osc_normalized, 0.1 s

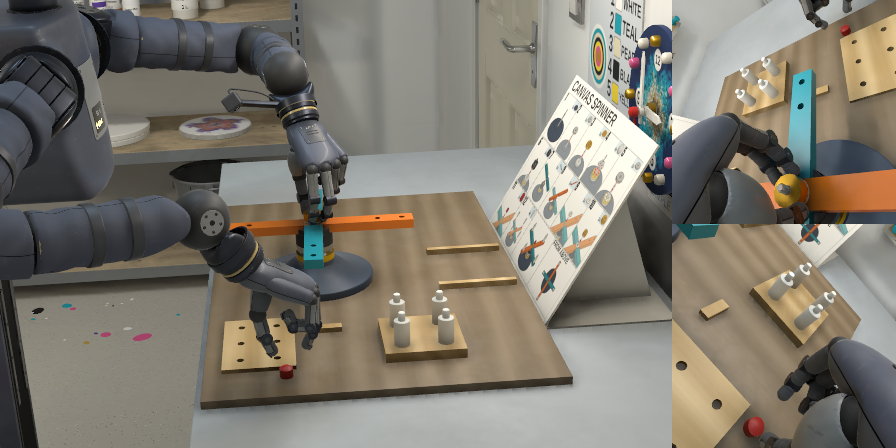R 397 -374 911, 0 0 -100, 96 27 0, 19, tips 15 23 124, 15 70 125, 6 44 75, -10 40 67, -22 39 59. L 443 -55 975, 0 0 -100, -41 91 0, 22, tips 17 -28 124, 24 -65 125, 6 -65 125, -9 -41 57, -21 -40 52. Base. Camera 408 -1687 1569, 4 93 -35, 100 -6 -4

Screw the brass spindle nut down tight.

[0.000, 0.000, 0.000, 0.000, 0.000, 0.000, 0.61, 0.000, 0.000, 0.000, 0.000, 0.000, 0.000, 0.000, 0.000, 0.000, 0.000, 0.000, 0.000, 0.000, 0.000, 0.000, 0.001, 0.002, -0.006, 0.001, -0.001, -0.098, 0.86, 0.002, -0.013, 0.000, 0.000, 0.000, 0.000, 0.000, 0.000, 0.000, -0.006, -0.005, -0.002, 0.000, 0.000, 0.000, 0.000, 0.000, 0.000]
